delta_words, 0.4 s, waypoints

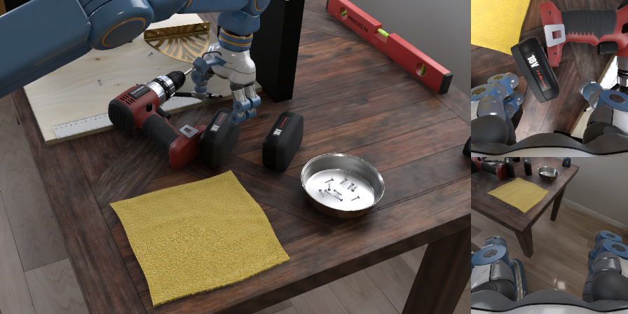R -162 599 301, 58 49 66, 78 -10 -61, 115, tips 0 -72 116, 15 70 117, -15 70 117. L 3 681 940, -17 97 -15, -75 -3 67, 79, tips 0 51 115, 15 -50 117, -16 -50 117. Camera 1546, 3 66 75, 100 -4 0

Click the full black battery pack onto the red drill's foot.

R right 0 L left 25 up 2 near 17 cw 25 tipright 2 open 1t500500500i500500500m500500500
